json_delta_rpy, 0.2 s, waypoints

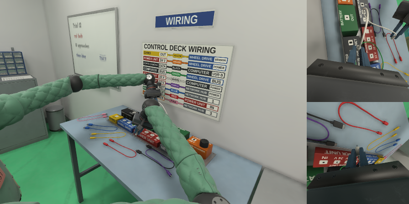R 717 102 105, -6 49 -87, -76 54 35, 11. L 923 191 181, -15 -60 -78, -98 19 4, 12. Base. Camera 268 -576 587, 60 73 -34, 78 -62 4

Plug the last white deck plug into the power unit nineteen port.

{"right": {"position": {"x": 45.3, "y": 23.4, "z": -6.5}, "rotation": {"roll": 4.0, "pitch": -19.4, "yaw": 6.4}, "grip": 0.00}, "left": {"position": {"x": 22.9, "y": 0.0, "z": -37.1}, "rotation": {"roll": -1.7, "pitch": -1.9, "yaw": 0.0}, "grip": 0.00}, "base": {"forward": 0.0, "left": -0.1, "turn_left": 0.0}}
